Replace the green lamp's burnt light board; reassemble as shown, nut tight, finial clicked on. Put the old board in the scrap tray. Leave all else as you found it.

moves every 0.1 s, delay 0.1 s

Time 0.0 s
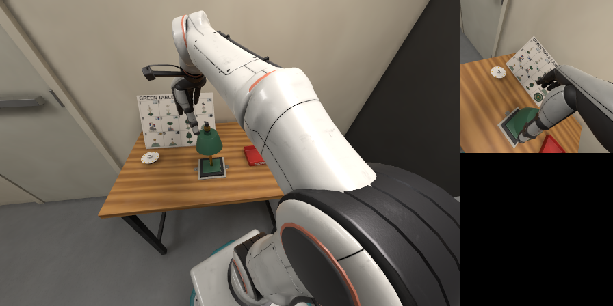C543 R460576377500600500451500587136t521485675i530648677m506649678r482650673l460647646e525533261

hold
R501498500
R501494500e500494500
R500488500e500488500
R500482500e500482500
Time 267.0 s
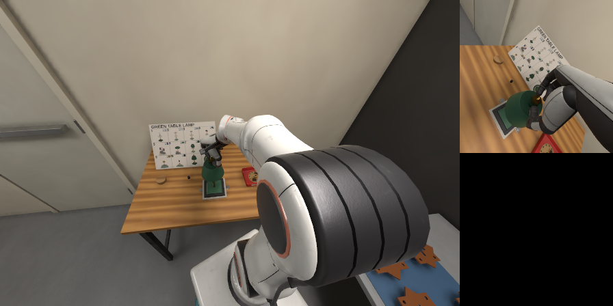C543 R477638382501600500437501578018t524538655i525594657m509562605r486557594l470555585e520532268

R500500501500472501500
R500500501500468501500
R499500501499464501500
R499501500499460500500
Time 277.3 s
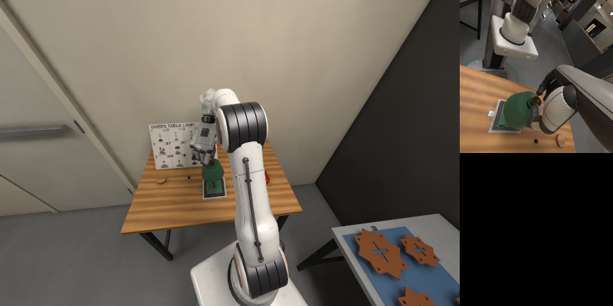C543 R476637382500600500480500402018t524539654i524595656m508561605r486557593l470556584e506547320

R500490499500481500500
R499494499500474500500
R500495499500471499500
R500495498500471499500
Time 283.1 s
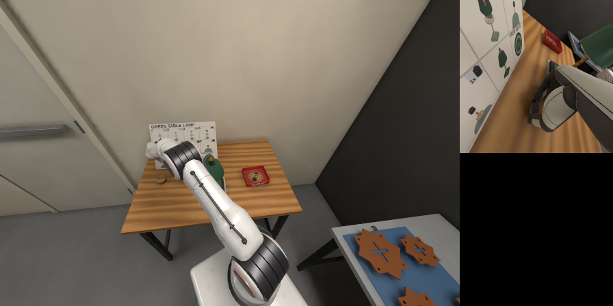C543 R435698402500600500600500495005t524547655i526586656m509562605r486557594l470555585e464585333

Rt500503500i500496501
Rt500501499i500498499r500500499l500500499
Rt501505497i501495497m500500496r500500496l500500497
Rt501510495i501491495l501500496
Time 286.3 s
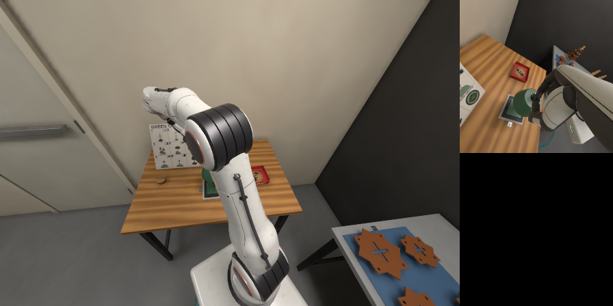C543 R467624387499600501600501496001t525551654i526582656m509564589r485561579l469559572e497540303

R521514489
R510511494
hold
hold
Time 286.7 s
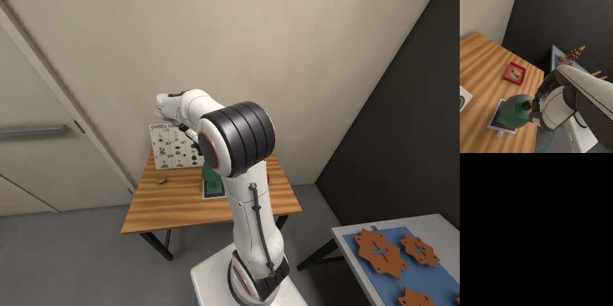C543 R477628382499600500600501496001t525551654i526582656m509564589r485561579l469559572e502537298

hold
hold
R500503500
R500506499
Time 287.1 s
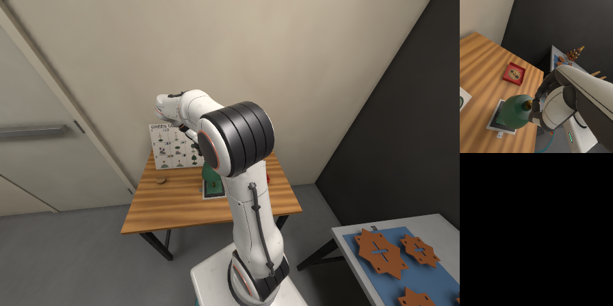C543 R477629382500600500600500495001t525551654i526582656m509564589r485561579l469559572e502537298

R501507499
R501505499
R501505500
R501505500
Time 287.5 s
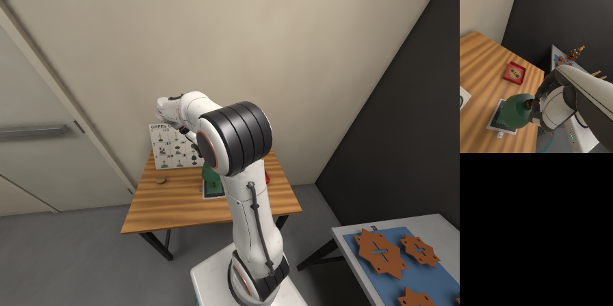C543 R477631382500600500600500495001t525551654i526582656m509564589r485561579l469559572e501538299

R501503499
hold
hold
hold
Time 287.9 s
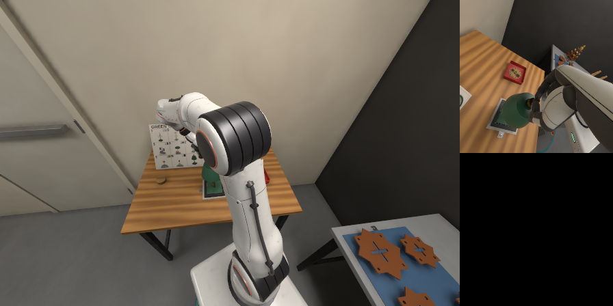C543 R477633382500600500600500495001t525551654i526581655m509564589r485561579l469559572e501538299

Rt500505498i501495497
Rt501500500i500499500
Rt500499500i500501500
Rt500499500i500502500
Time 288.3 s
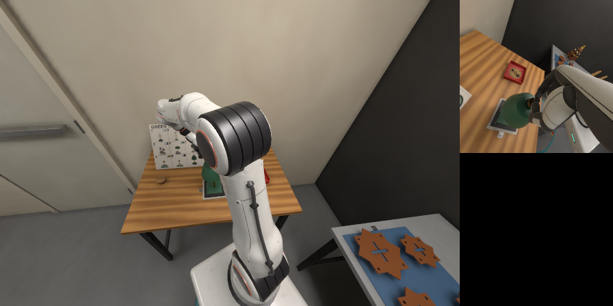C543 R477633382500600500600500495002t525549654i526582655m509564589r485561579l469559572e501538299

Rt500498500i500502500
Rt500498500i500503500
Rt500497500i499503500
hold
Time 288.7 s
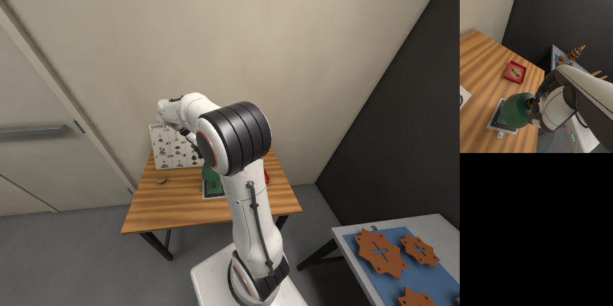C543 R477633382500600500600500495006t525547654i526585655m509564589r485561579l469559572e501538299

R501499500t500499500m500499503r500499502l500499502
Ri500501501m500499508r501496504l499499502
R501496500i500501501m500497511r501497508l500497507
R501491499m500498510r501499506l500499505
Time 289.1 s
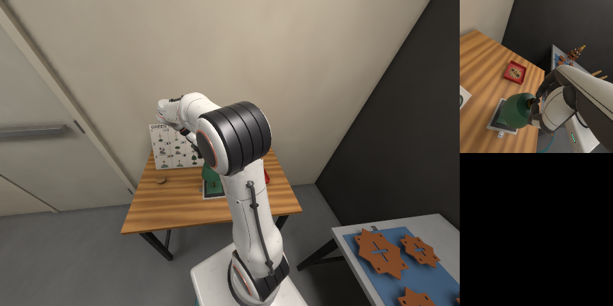C543 R477633382500600500600500495008t525545654i525587656m509562594r486558582l468558574e501538299

R501487499i500501500m500500503r500500504l502498508
R502486499m500500503r499500503l502499506
R502489499t500499501m500500503r499500503
Rm500500503r500500503
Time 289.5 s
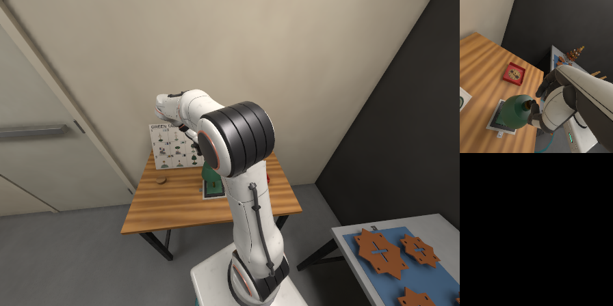C543 R477628382500600500600500495008t525546654i525588656m509561601r486557589l470555583e502537298

Rm500501503r500500503l500500501
Rt500503500i500498500m500501503r500500504l500500501
Rt500506500i500495501r500500503
Rt500505500
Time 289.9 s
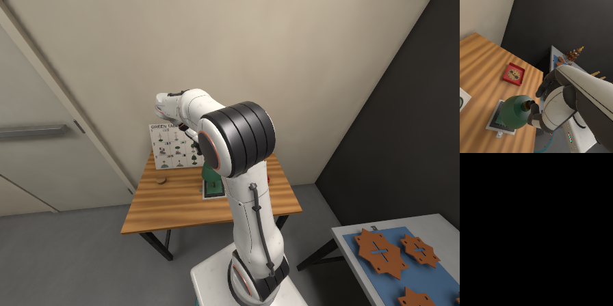C543 R477627382500600500600500495007t525546655i525588656m509561605r486557593l469555584e502537298

Rt500504500i501495500
Ri501494500
Rt500502500i501494500
Rt500503500i500494500
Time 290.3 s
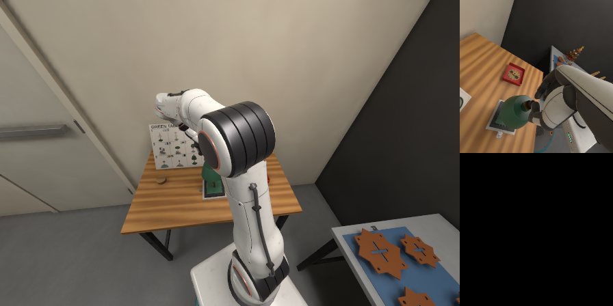C543 R477627382500600500600500495000t525551655i526581657m509561606r486557594l470555585e502537298

Rt500504500i501494500
Rt500504500
Rt500504499i500497499
Rt500504499
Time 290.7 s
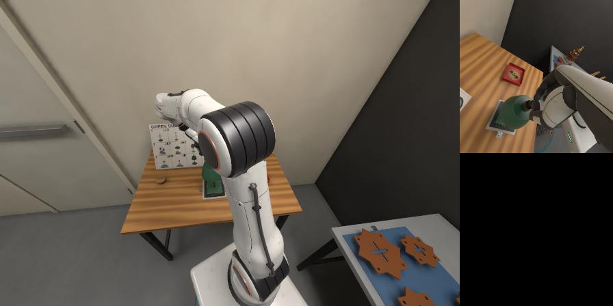C543 R477627382500600500600500495000t525555655i527575658m509561606r486557594l470555585e502537298

Rt500501499
Rt500504498i501494497m500500498r500500498l501500499
Rt500501499i500497498m500499495r500500496l501501496
Rr500500496
Ri500498499m500500495r500500496l501500496
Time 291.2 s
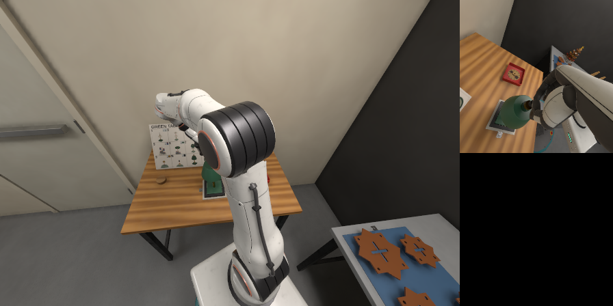C543 R477627382500600500600500495000t524556654i527573656m509561604r486557592l470556583e502537298

R501502500m500500496r500501496l500501497
R501505500m500501497l500501497
R501507499m500501498
R501507499i500499500r499501499
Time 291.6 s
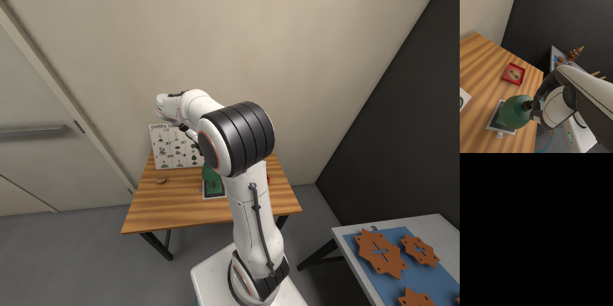C543 R477628382500600500600500495000t524556654i527573656m509561598r486558587l470557579e502537298

R500510499t501509496i501492496
R500512499t502517492i503485491m500500498r499501498l500500499
Rt503521490i504481489m500500496r500501497l500501497
Rm500500496r500501496
